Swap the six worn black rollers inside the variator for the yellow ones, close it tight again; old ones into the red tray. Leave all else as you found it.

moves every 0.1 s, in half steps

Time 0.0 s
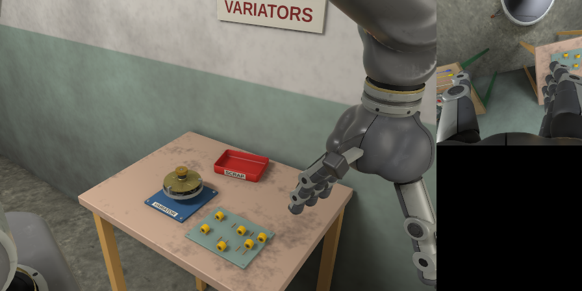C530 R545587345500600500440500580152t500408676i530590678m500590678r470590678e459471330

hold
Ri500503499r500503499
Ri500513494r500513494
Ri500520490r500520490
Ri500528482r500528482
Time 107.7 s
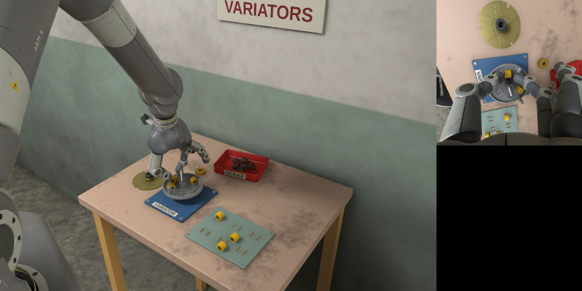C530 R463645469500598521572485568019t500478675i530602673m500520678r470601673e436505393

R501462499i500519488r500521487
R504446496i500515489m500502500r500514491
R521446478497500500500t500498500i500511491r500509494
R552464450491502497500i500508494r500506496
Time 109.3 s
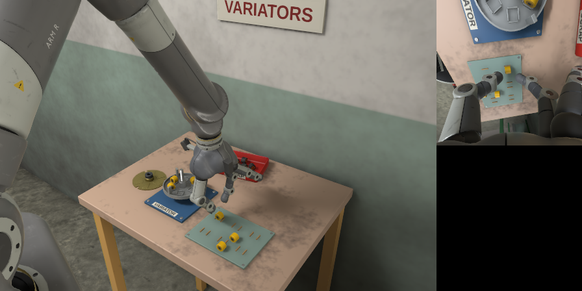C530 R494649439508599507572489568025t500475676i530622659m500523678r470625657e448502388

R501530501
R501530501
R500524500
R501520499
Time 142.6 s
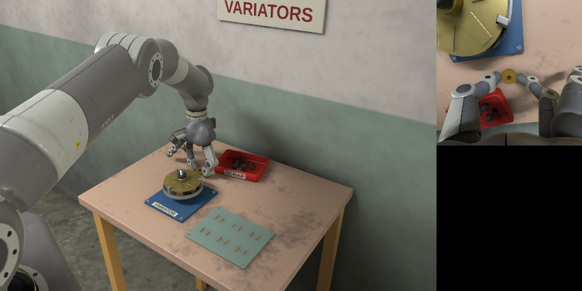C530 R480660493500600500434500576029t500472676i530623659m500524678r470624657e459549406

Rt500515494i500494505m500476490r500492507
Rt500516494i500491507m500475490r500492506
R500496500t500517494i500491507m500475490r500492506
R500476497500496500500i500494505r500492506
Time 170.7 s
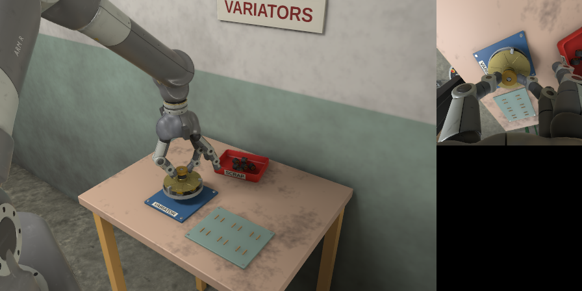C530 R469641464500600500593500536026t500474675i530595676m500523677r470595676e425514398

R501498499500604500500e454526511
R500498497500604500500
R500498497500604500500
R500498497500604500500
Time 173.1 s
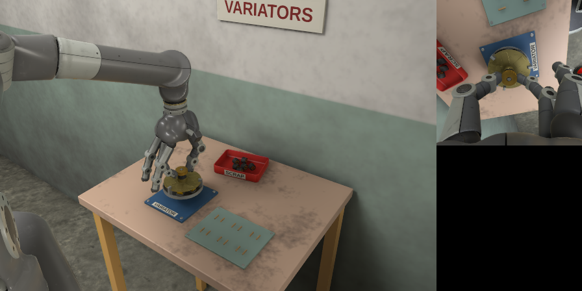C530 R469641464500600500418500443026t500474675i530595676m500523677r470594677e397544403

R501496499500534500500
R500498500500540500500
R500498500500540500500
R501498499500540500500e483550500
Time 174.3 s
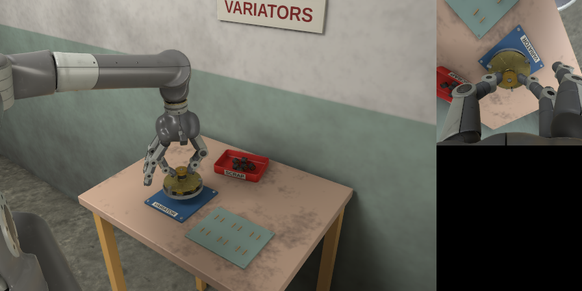C530 R470641464500600499402500480028t500474675i530595676m500526678r470594677e394554403

Rt500497500m500502500
R499496501t500496500i500502499m500503500r500502499
R499486499t500486500i500515492m500512500r500516492
R499474499t500486500i500517491m500511500r500523487e499490499
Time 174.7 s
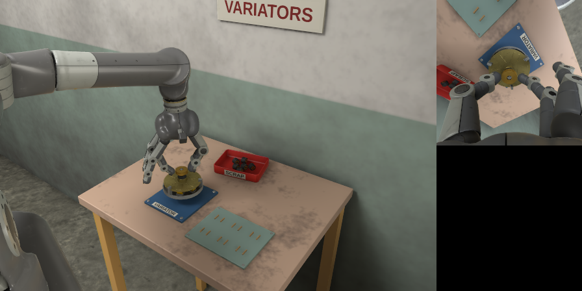C530 R469639464500600500402500480038t500469675i530598675m500530678r470598675e393553403

R500458500t500490501i500517490m500508500r500522486e501480499
R501444499i500515489r500515489e499472496
R501436499t500499500i500513490r500509492e496484496
R500436500i500510492r500505496e497490497
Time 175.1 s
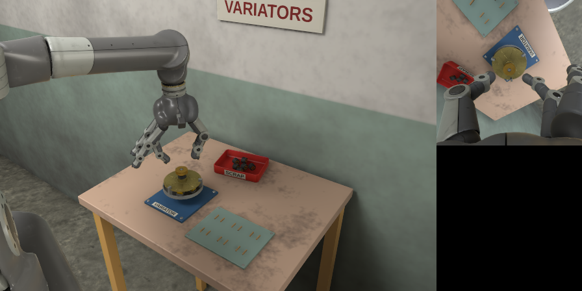C530 R469628464500600500402500480056t500459676i530618662m500538678r470621661e393549402

R499446501r500504496e500484497
R500458500i500503498
R501476499
hold
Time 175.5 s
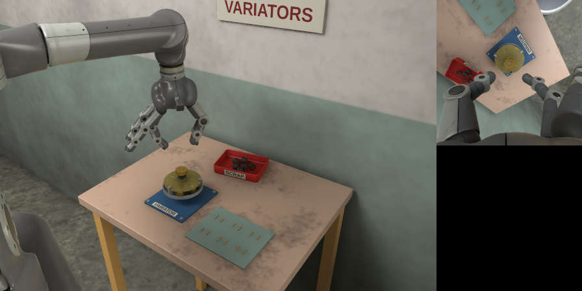C530 R469618464500600500402500480056t500459675i530625657m500538678r470624657e393545402

hold
hold
hold
hold
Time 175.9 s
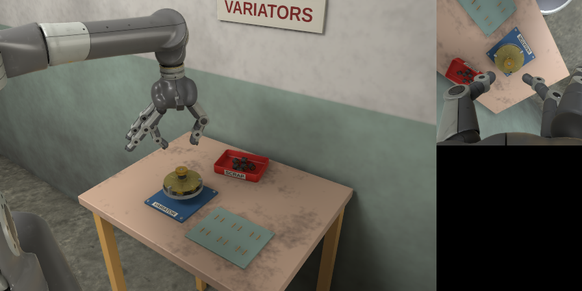C530 R469618464500600500402500480056t500459675i530625657m500538678r470624657e393545402

hold
hold
hold
hold
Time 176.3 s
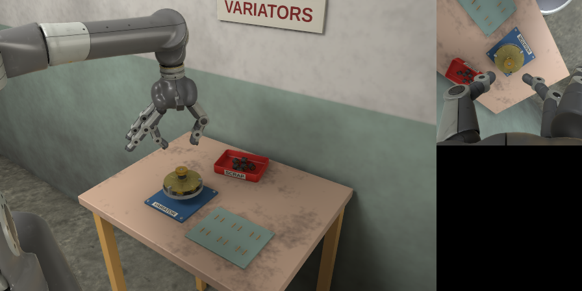C530 R469618464500600500402500480056t500459675i530625657m500538678r470624657e393545402

done
